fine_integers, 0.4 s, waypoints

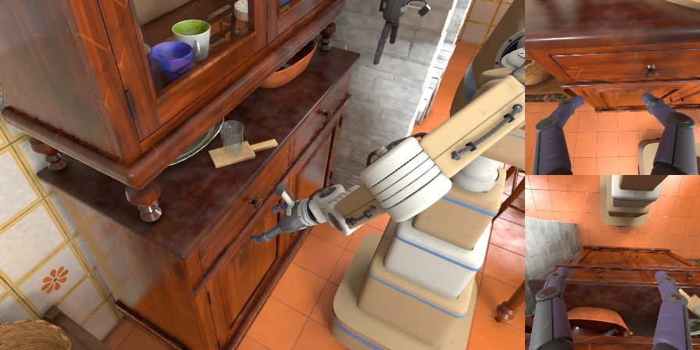R 346 -111 383, 0 0 -100, 0 100 0, 126, tips 0 -74 146, 0 74 147. L 418 446 132, 71 0 -71, 0 -100 0, 87, tips 0 52 146, 0 -52 147. Camera 123 956 885, 37 -61 -70, -86 -51 0
34551,-11115,38316,11,-31396,30,12610,0,-7440,14611,0,7365,14673,41818,44565,13194,-28994,7,-11978,8745,0,5221,14624,0,-5185,14693

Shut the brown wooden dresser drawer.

done
